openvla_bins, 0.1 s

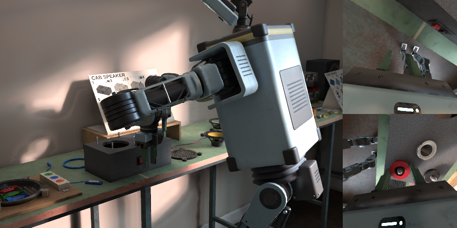R -61 83 1686, 0 98 21, -93 -7 35, 52. L -80 178 1485, 0 98 22, 52 -18 83, 41. Base. Camera 576, 0 -98 -22

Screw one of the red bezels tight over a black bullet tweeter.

128 128 128 128 111 124 143 128 128 128 128 128 128 95 128 128 128
